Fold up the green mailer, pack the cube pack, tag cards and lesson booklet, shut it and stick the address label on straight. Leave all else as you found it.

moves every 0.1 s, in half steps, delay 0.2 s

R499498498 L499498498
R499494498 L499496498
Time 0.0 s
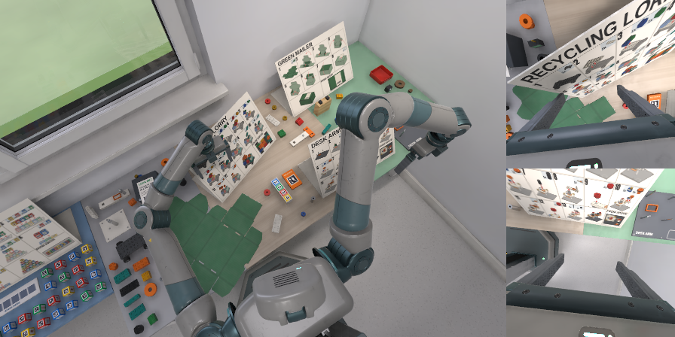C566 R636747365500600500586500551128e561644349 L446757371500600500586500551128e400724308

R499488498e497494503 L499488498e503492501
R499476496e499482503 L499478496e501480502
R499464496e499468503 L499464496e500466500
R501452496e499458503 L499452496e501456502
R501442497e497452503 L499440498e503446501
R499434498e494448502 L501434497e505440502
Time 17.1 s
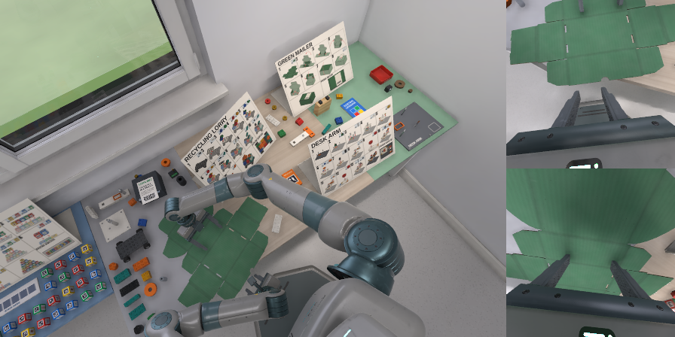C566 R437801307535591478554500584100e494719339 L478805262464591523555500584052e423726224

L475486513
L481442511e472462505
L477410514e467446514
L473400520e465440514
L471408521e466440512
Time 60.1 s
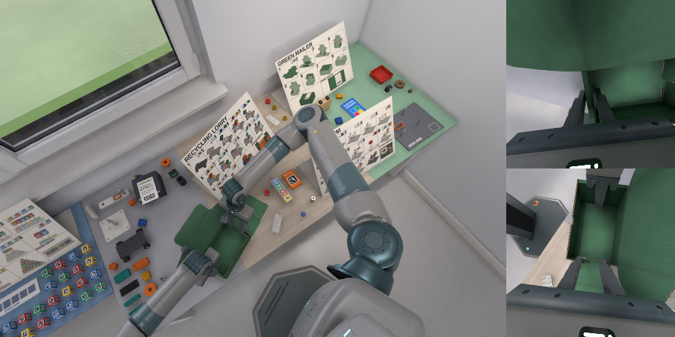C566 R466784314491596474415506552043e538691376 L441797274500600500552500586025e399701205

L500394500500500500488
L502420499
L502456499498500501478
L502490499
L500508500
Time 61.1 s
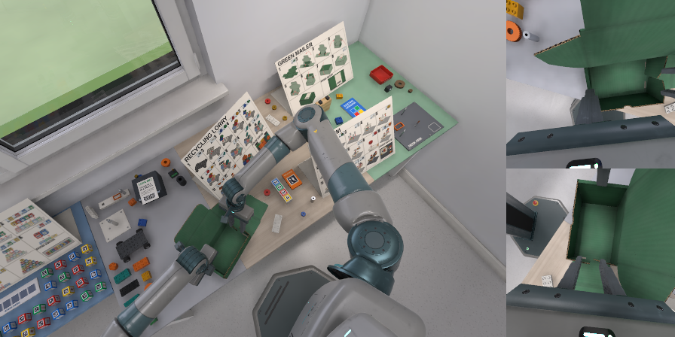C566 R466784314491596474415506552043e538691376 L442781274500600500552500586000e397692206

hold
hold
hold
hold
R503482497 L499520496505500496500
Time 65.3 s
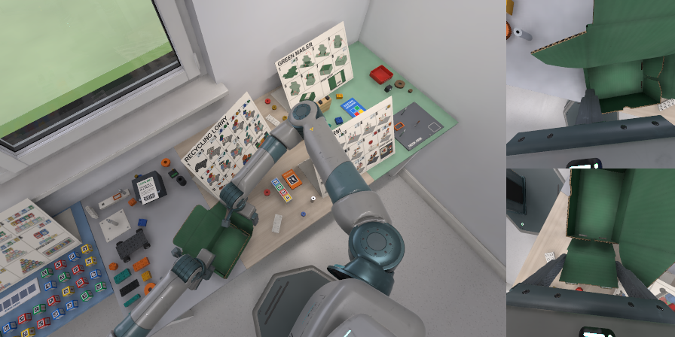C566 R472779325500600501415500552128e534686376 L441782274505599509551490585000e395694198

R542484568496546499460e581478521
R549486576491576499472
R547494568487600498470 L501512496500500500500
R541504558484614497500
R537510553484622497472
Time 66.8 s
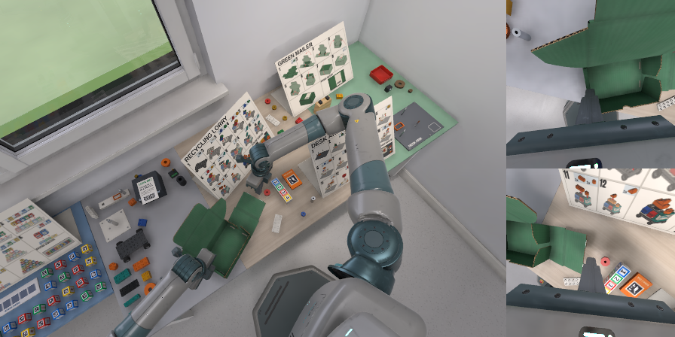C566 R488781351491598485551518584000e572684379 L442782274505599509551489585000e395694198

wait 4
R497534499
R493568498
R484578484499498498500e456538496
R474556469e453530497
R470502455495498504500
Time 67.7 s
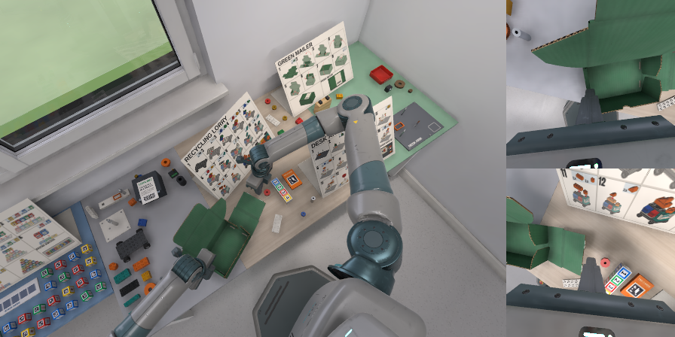C566 R488787351491598485551517584000e569688379 L442782274505599509551489585000e395694198

R467456448488500508500
R461428435479500513500
R454426421472500518524
R454440421470500519500
R461454429472500516538
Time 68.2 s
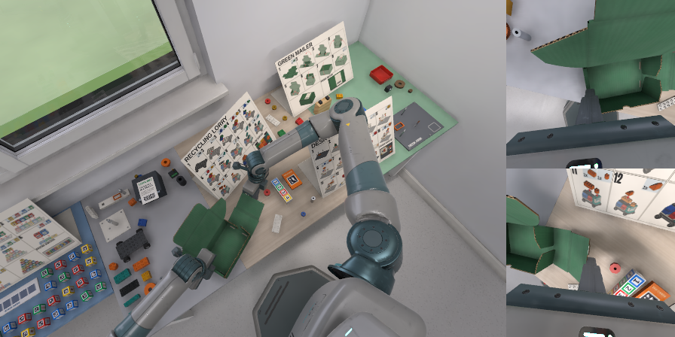C566 R482784343487597478549525583000e566688379 L442782274505599509551490585000e395694198

R462468433479500512500
R458482428487500506510e461514498
R452498417e437522496
R448516410e422528493
R448534412
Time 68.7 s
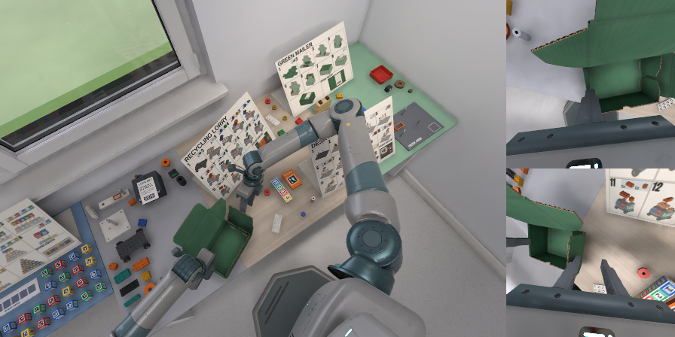C566 R474777328479591464547542578051e562689379 L442782274505599509551489585000e395694198

R456546422502500499500
R467552442509500495500
R477550457518500490493
R490544476528500484500
R497536491535500479486
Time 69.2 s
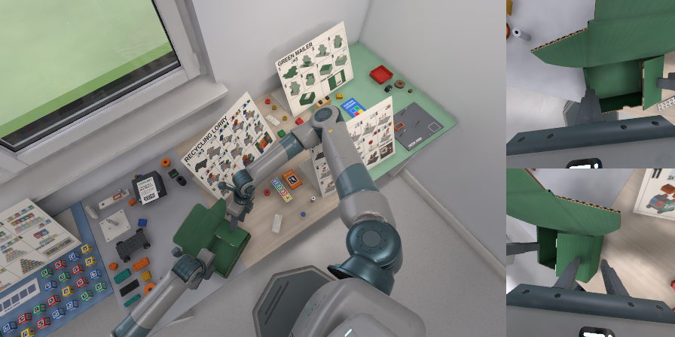C566 R465784314480592466547540579051e547697376 L442782274505599509551490585000e395694198

R500528500535500479500
R501526502531500481495
R501524504528500484500
R501522502526500485496
R503528501528500484500
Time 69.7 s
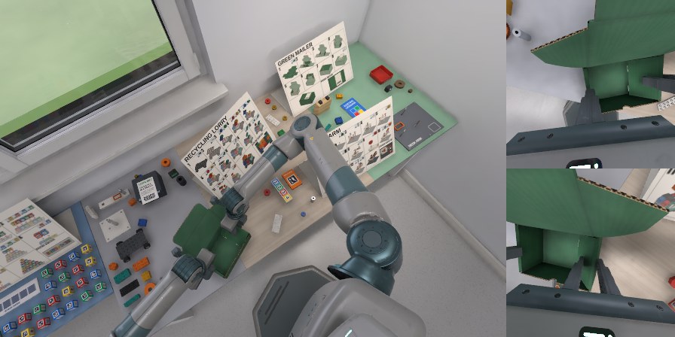C566 R464790312492599486551516585031e531699372 L442782274505599509551489585000e395694198

R502532499526500485500e425512467
R503528501e452508478
R504518505506500498490e489506493
R504508507493500504481e522502507
R508506510491500505490
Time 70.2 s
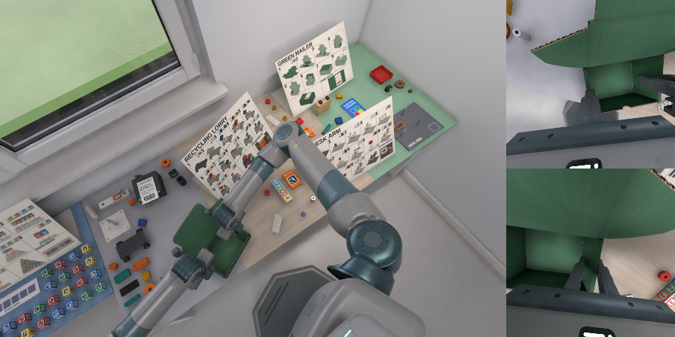C566 R464795313501600502551497586026e521701367 L442782274505599509551489585000e395694198

R500500500506500498490 L501498502500500500514
R499500496509500495491 L500496500500500500505
R498500494509500495492
R499500496504500499494
R501500497502500499495 L503500501
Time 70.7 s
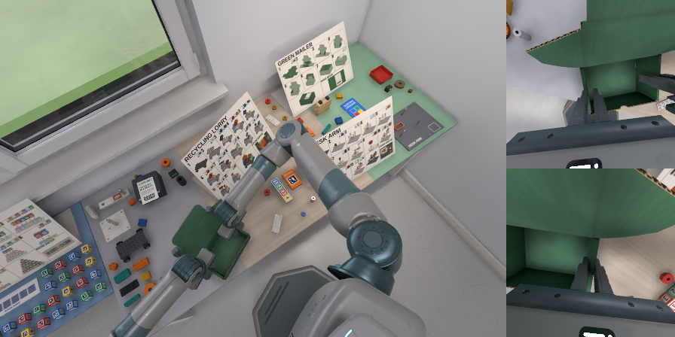C566 R464795313500600500551500586010e522701368 L441782274505600508551490585000e395694198

R502500499500500500500
R503500501496500501500
R503498501
R503496501500500500500
R502496499502500499500
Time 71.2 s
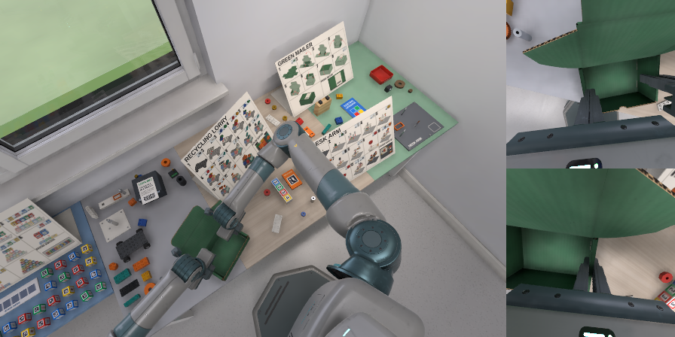C566 R464795313500600500551500586008e523701368 L442782274505599509551490585000e395694198

hold
R502496499502500499500
hold
hold
hold
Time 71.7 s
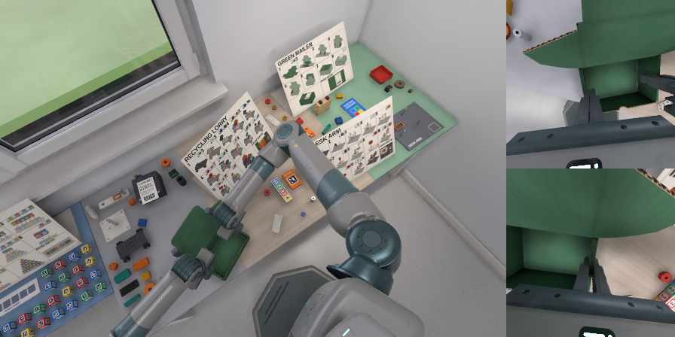C566 R464794313500600501551499586008e522701368 L442782274505599509551490585000e395694198

hold
R502502499500500500507
R502508499
R502516499
R502520499
R502522499
R502520499502500499515
R502514499
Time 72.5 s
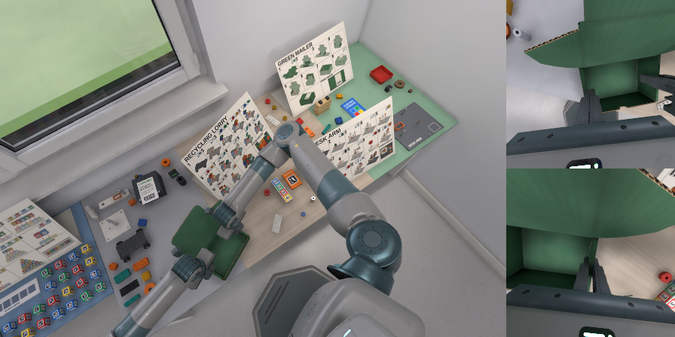C566 R464795313500600501551499586009e522701368 L442782274505599509551490585000e395694198

R499490498
R501454497
R501424497
R501400497e496442518
R501394497
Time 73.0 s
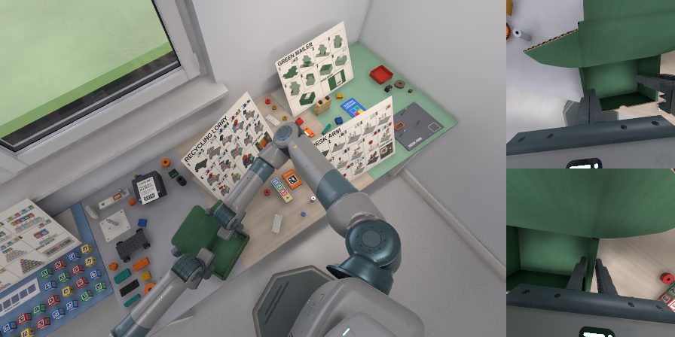C566 R464793313501600501551499586024e522700368 L442782274505599509551490585000e395694198

R501420497
hold
hold
R501494497500500500488
hold
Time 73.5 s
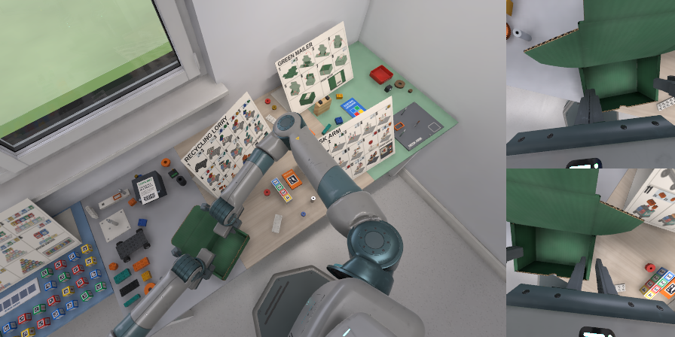C566 R464779313500600501551499586024e522692371 L442782274505599509551490585000e395694198

R499498496
hold
R499500498500500500488
R501504497
R501510497
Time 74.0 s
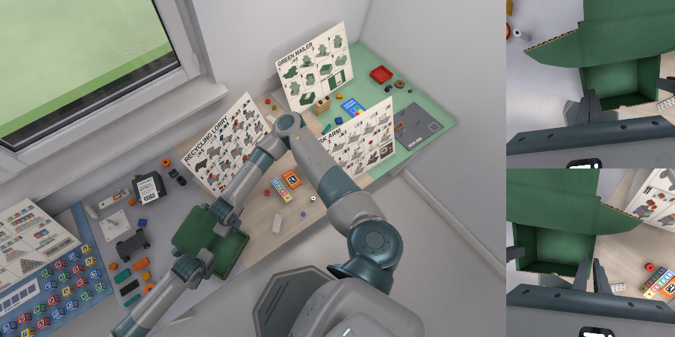C566 R464779313500600501551499586000e522692371 L442782274505599509551490585000e395694198

R501518497
R501526497
R501530497
R502532499
R502526499
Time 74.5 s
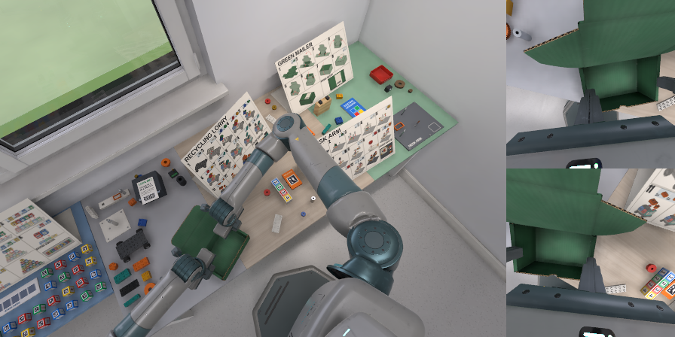C566 R464782313500600501551499586000e522694370 L442782274505599509551490585000e395694198

hold
hold
hold
hold
R507488508500500500514 L500456500500500500540
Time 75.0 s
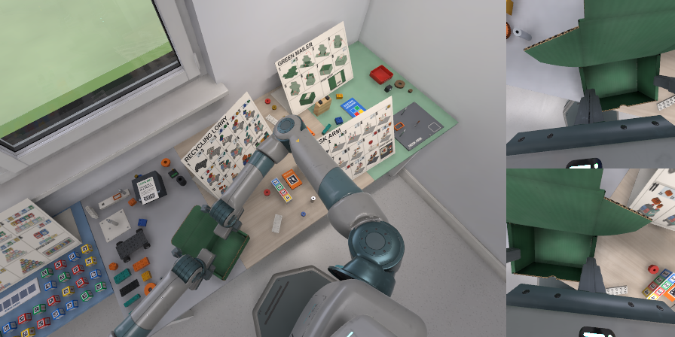C566 R464782312500600501551499586000e521694370 L442782274505599509551490585000e395694198

R512456517500500500540 L500420500
R523426536e537450527 L500416500
R531406546e550434534 L503444497
R530428538
R519458523
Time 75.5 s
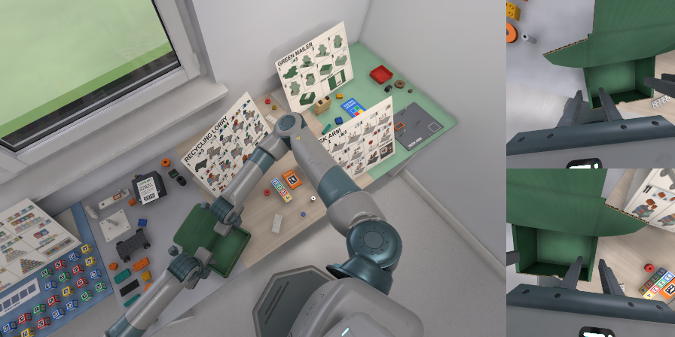C566 R465776316500600501551499586040e526689373 L441772274505599509551489585040e393688198

hold
hold
R499498498
hold
B500497500
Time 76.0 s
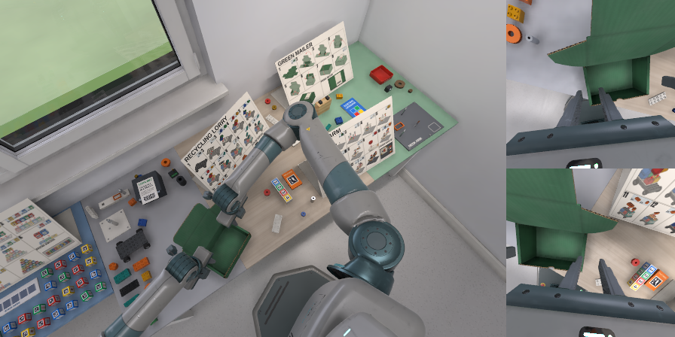C566 R468769320500600501551499586040e530685375 L441771274505599509551490585040e393687198

B500487500
B500473500
B501459500
B501447500
B501439499
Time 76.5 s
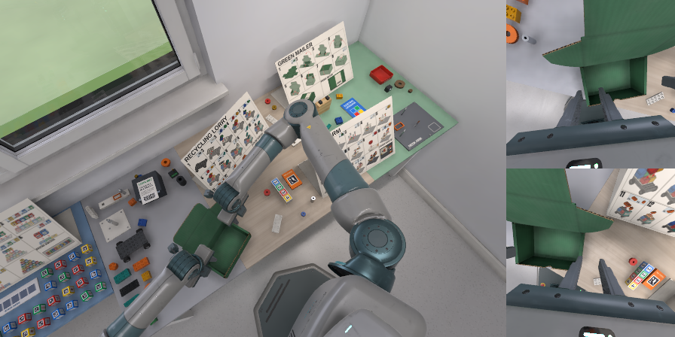C566 R471769325501600502551498586040e535685383 L445771279506599509551489585040e398687206

B501436500
B501437500
B501440500
B500447499
B500458500
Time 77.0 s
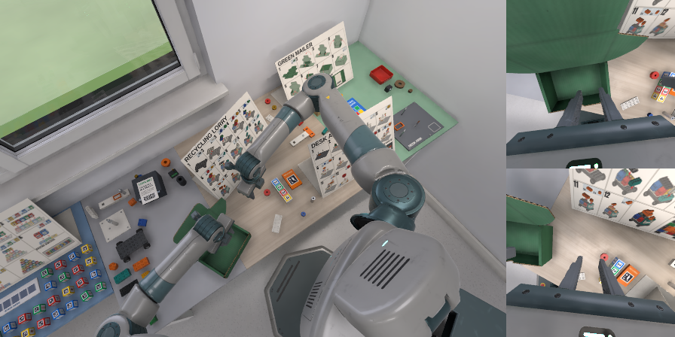C566 R489769352500600501551499586040e551685410 L462771307505599509551490585040e415687233

B500472500
B501486500
hold
hold
hold
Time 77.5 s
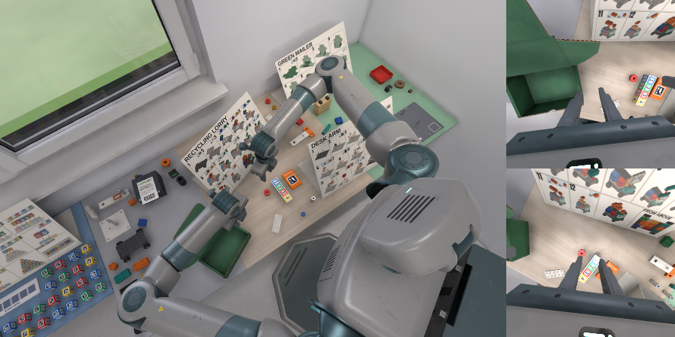C566 R497769366500600501551499586040e558685421 L471771320505599509551490585040e422687243

hold
hold
hold
hold
hold
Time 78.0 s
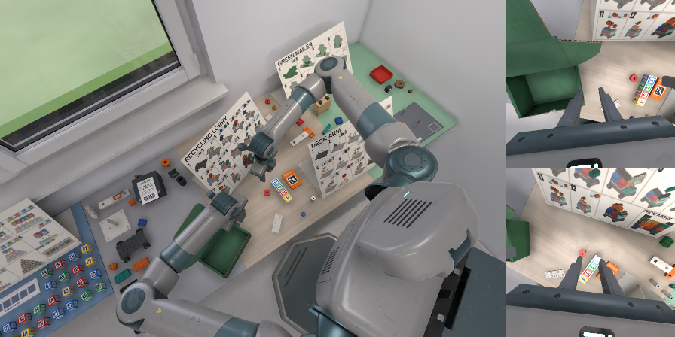C566 R497769366500600501551499586040e558685421 L470771320505599509552490585040e422687244

R529462528500522500509
R559428560500544500516 L505500502500502500503
R586404591500560500500 L527504518499508503500
R600402601500564500508 L552508539497514503506
R607410607500564500500 L572510556497520503500
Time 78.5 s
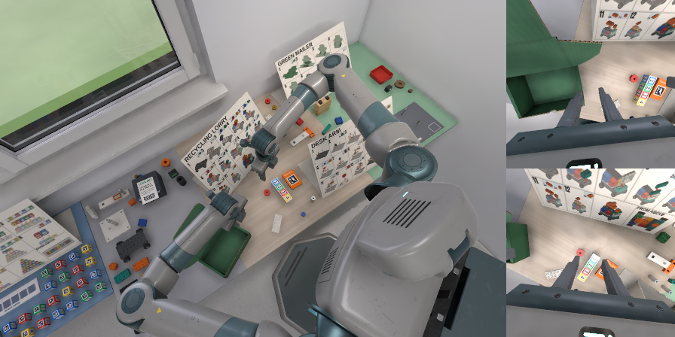C566 R502763371500600501562499579056e569680424 L470771320506599509552490585043e422688245

R610418610500562500507e668446510 L580510566497522503503
R612428611500560500500e668450497 L580508567497522503500
R617436612500558500507 L580506566498522505500
R621446613500558500500 L580504566498522505500
R625456616499556498506 L580504566497522503505e558504601
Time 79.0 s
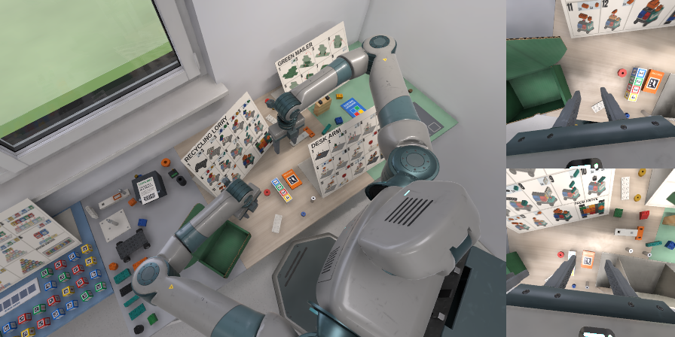C566 R523746393500600501589500546078e603670426 L484773332504600505563493577049e430690265

R625466618501556497500 L580506567497522503500e564504599
R627476617501556497507 L580510567497522503503e569504597
R626488615502556499500 L578514566499522503500e574510591
R628498614502556499507 L577520564499522504504e576512586
R630510614502556499500 L574532561498524505500
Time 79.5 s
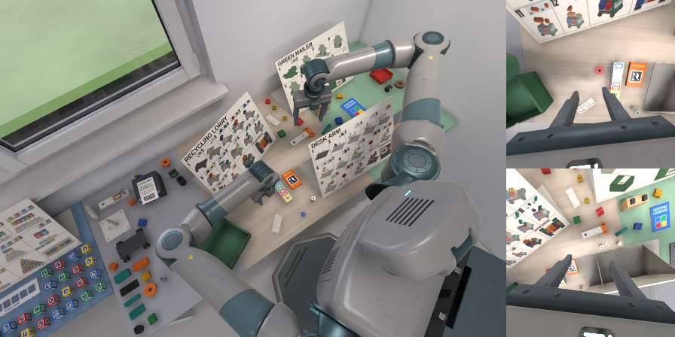C566 R547739416500600500600500508091e634666417 L500775346502600502574497567057e443691285

R630524614502556499507 L568538557498524505500
R629538610502554499500 L548532541499518503500
R628552606502554499506 L527518522
R623566599502554499500
R621580594502554499506e529502479 L502500499502502499500e505504502
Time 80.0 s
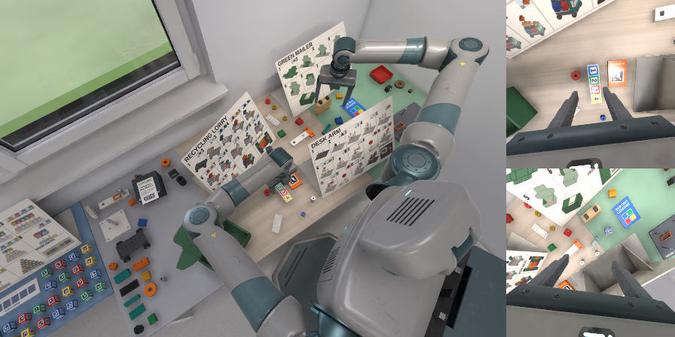C566 R573743440500600500595500470111e652664407 L513781357500600500583500555061e456695297

R615594587502552499500 Le503498503
R610608580502550499506
R601620571502550499500 L501498497
R594630563502548499505
R585638555503546501500
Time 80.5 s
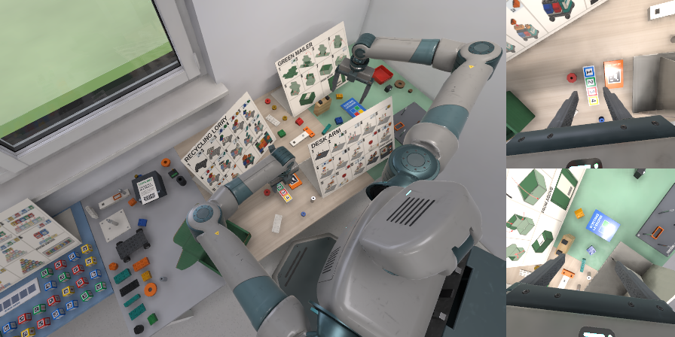C566 R596761458500600499579499438123e655665405 L513782358500600500584500554061e456695297

R577638545504542499500
R555602532504530499500
R531558517
hold
hold
